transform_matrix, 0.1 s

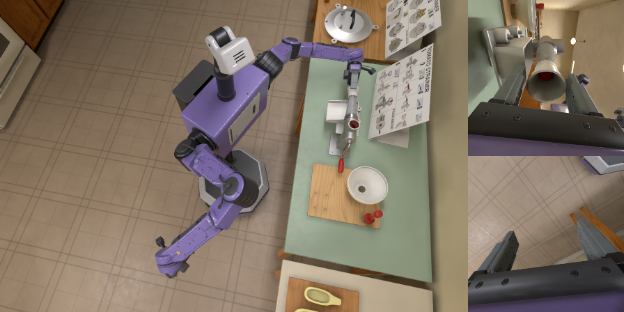R 248 -568 168, 0 0 -100, 0 100 0, 94. L 391 502 170, 44 -90 0, -15 -7 99, 64. Base. Camera 486 -447 1378, -27 27 -93, 79 61 -5
right matrix: -1.000 -0.001 0.000 0.248 -0.001 1.000 -0.003 -0.568 0.000 -0.003 -1.000 0.168; gripper: 0.094
left matrix: 0.886 -0.149 0.440 0.391 0.434 -0.072 -0.898 0.502 0.166 0.986 0.001 0.170; gripper: 0.064
base: 0.000 0.000 0.000

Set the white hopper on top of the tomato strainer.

left matrix: 0.887 -0.142 0.440 0.375 0.431 -0.090 -0.898 0.536 0.167 0.986 -0.018 0.178
